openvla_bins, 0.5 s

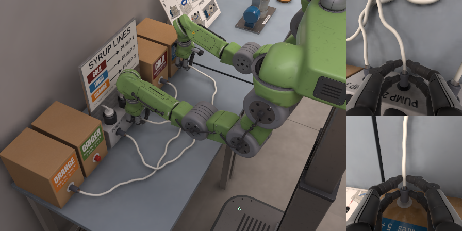R 59 -239 1775, 6 51 86, -46 78 -43, 3, tips 19 -9 147, 18 11 147, -18 15 144, -18 -15 144. L -132 10 1544, 9 50 86, -45 79 -41, 4, tips 19 9 147, 18 -10 147, -18 -15 144, -18 16 145. Base. Camera 1198, 0 -68 -74

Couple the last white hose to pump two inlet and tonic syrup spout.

123 126 129 128 128 128 0 128 128 128 128 128 128 128 128 128 128 128 128 124 125 129 128 128 128 0 128 128 128 128 128 128 128 128 128 128 128 128 128 128 128
